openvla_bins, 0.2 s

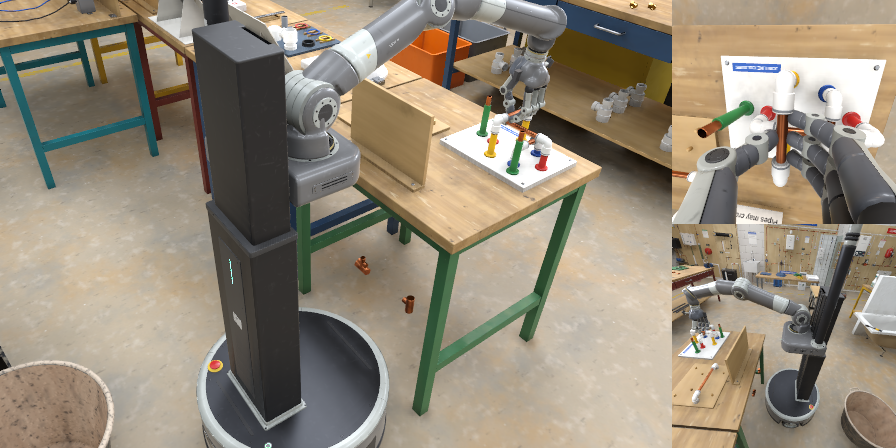R 543 -341 1733, -8 71 70, 58 60 -55, 9, tips 0 -19 175, 30 13 178, 0 13 178, -30 15 178. Base. Camera 936, 2 -79 -62

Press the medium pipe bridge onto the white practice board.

128 129 129 128 128 128 20 128 121 130 128 133 129 128 133 129 128 134 129 128 128 128
